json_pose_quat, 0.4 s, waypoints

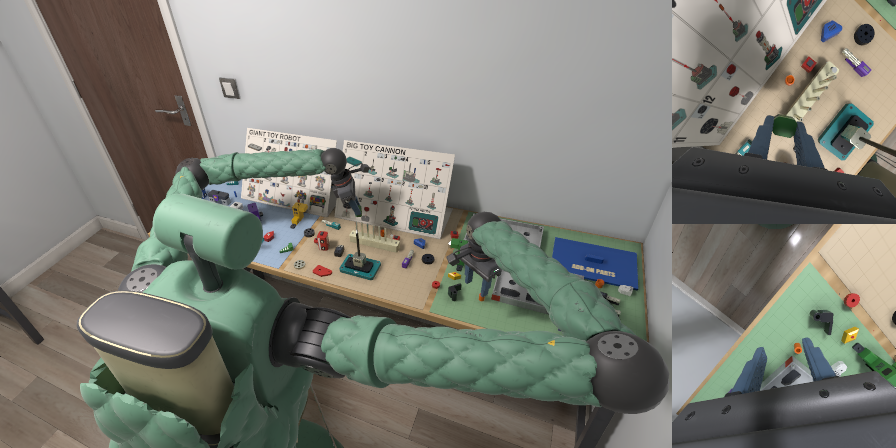R 478 -526 112, 0 0 -100, 63 78 0, 50. L 719 -87 131, 11 -29 -95, -94 -35 0, 29. Camera -435 -554 1058, 71 34 -62, 36 -93 -10
{"right": {"position": [0.478, -0.526, 0.112], "rotation": [0.000, -0.333, -0.943, -0.001], "gripper": 0.050}, "left": {"position": [0.719, -0.087, 0.131], "rotation": [0.087, 0.813, -0.562, 0.129], "gripper": 0.029}}

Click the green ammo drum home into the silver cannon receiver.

{"right": {"position": [0.478, -0.526, 0.113]}, "left": {"position": [0.582, -0.098, 0.116], "rotation": [0.110, 0.690, -0.707, 0.109], "gripper": 0.019}}
